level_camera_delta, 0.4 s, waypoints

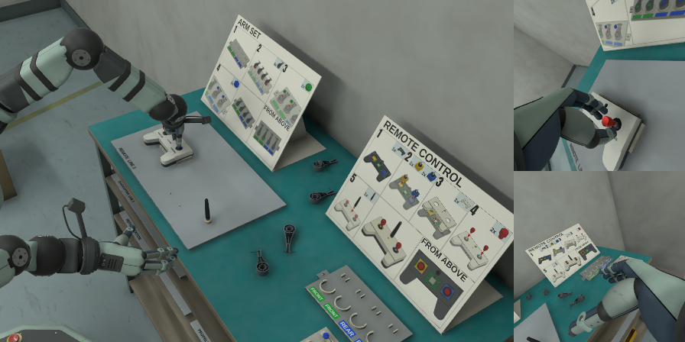R -197 836 748, 42 40 81, 85 13 -51, 81, tips 13 -10 103, 18 89 104, 3 90 105, -11 90 102. L -221 1034 1308, -1 100 -1, 25 -1 -97, 24, tips 13 -21 104, 20 -57 105, 5 -58 105, -8 -33 55. Base. Camera 1099, 0 66 75, 100 0 0

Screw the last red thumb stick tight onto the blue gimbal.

R500500500500500500500 L500500501501401501499t500500500i500500500m500500500r500500500 B500500500
